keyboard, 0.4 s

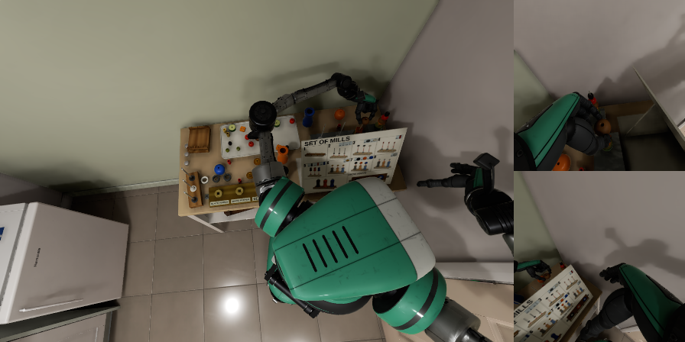R 433 632 216, -32 84 44, 90 13 42, 96, tips 15 -12 123, 21 106 124, 4 106 125, -13 107 122, -28 104 102. L 377 877 561, 15 89 -43, -94 0 -33, 17, tips 16 -24 125, 15 -69 125, 6 -43 69, -10 -41 61, -21 -40 55. Base. Camera 1070, -9 93 36, 100 9 0

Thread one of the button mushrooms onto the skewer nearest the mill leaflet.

L> f43 x15
